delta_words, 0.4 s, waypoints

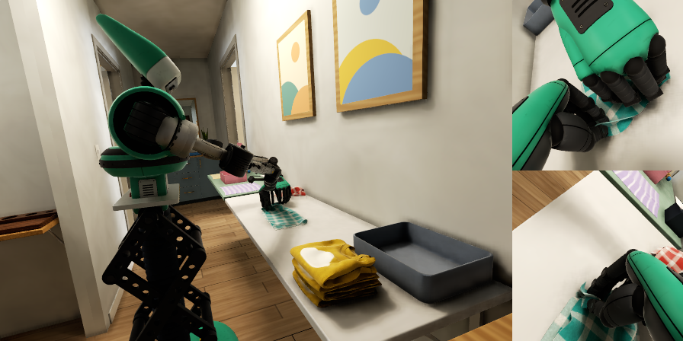R 13 385 1208, 1 100 -1, -32 1 95, 2, tips 14 38 124, 21 55 126, 5 56 126, -14 57 123, -30 58 111. L 93 384 1265, 0 100 0, -34 0 94, 0, tips 16 -43 124, 23 -54 126, 4 -50 125, -13 -52 122, -28 -55 110. Base. Camera 408, -1 16 99, 100 9 0

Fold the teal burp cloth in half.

R right 0 tipaway 0 open 61t501469501i500531499m499530499r501530499l503530498 L right 0 open 34t499520500i498484499m500481501r501482499l501483500 B500500500
